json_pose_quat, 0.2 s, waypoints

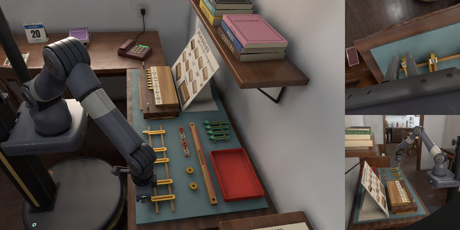R 429 -371 52, -1 0 -100, -1 100 0, 17. Base. Camera 444 -788 830, 12 72 -68, 99 -13 4
{"arm": {"position": [0.429, -0.371, 0.052], "rotation": [0.006, 0.007, -1.000, -0.001], "gripper": 0.017}, "base": [0.000, 0.000, 0.000]}

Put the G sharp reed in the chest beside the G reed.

{"arm": {"position": [0.429, -0.371, 0.040], "rotation": [0.005, 0.006, -1.000, 0.000]}}
